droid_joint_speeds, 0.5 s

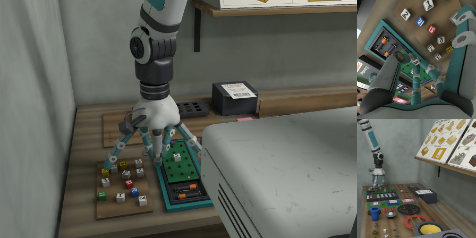R joints -27 38 117 0 26 37, 464 211 883, 0 0 -100, 99 -16 0, 15, tips 0 -15 147, 104 -34 136, 9 13 147, -9 13 147, -107 -35 134. Torso joints 762. Base. Camera -133 320 1289, 86 -23 -46, -25 -97 0

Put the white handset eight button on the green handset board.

[0.12, -0.01, 0.04, -0.01, -0.03, 1.53, 1.00, 0.000, 0.000, 0.000, 0.000, 0.000, 0.000, 0.000, 0.000, 0.000, 0.000, 0.000, 0.000, 0.000, 0.000, 0.000, 0.000, 0.000, 0.000, 0.000]
